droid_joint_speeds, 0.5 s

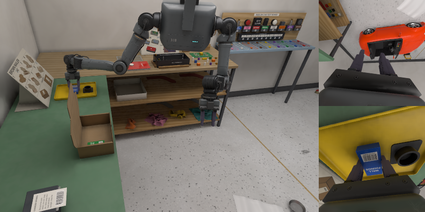R joints 10 24 89 73 22 -102 -130, 117 -758 847, 24 6 -97, -33 94 -2, 51. L joints 16 4 -19 105 -17 -94 34, 559 127 971, 46 3 -89, 1 100 3, 44. Torso joints 485. Base. Camera 1406 -97 1632, -83 -2 -56, -6 100 5

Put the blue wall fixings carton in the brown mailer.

[0.09, -0.38, -0.13, 0.72, 0.15, 0.10, 0.18, 0.51, 0.00, 0.00, 0.00, 0.00, 0.00, 0.00, 0.00, 0.53, 0.000, 0.000, 0.000, 0.000]
